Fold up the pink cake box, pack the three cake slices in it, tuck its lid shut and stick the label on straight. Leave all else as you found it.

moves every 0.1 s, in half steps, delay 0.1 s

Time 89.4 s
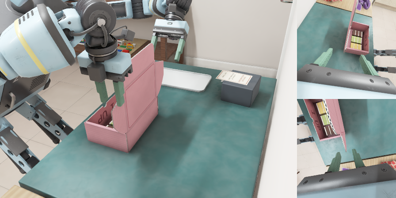C533 R473590396504600507590500457036e401561373 L507598471469571437410500544085e489580570

hold
hold
hold
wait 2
R500502500e496492499 L500502500e498490502
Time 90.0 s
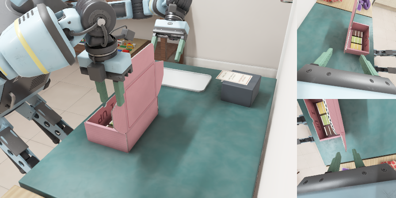C533 R473590396504600507590500457036e401561373 L507598470469571437410500543085e489580570

Re496488499 Le497486503
Re496488499 Le497486503
Re495488497 Le497488503
Re495486497 Le495486503
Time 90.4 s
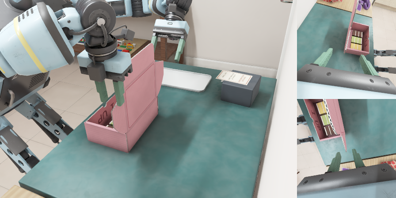C533 R473590396504600507590500457036e400558373 L507598470469571436410500544085e489578570

Re495482497 Le494482501
R500504500e493482497 L500504500e494480501
Re494482499 Le495478503
Re494480499 Le494478501
